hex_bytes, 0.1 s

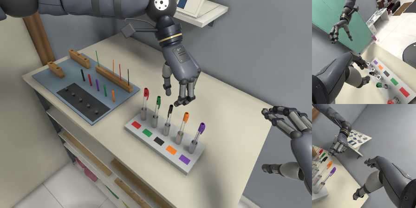R 258 312 209, -5 68 73, -5 -73 68, 96, tips 15 -12 123, 21 106 124, 4 106 125, -13 107 122, -28 104 102. L 77 349 362, 0 100 0, -62 0 78, 28, tips 15 -25 124, 24 -68 125, 7 -69 125, -10 -40 66, -21 -39 59. Base. Camera 553, 6 72 69, 100 -8 0

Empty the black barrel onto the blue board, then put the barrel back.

800800800800800800000800800800800800800800800800800800800800800800800800800800800800C5B8007DA7F380080D8008008008008018017F1800800800800800800
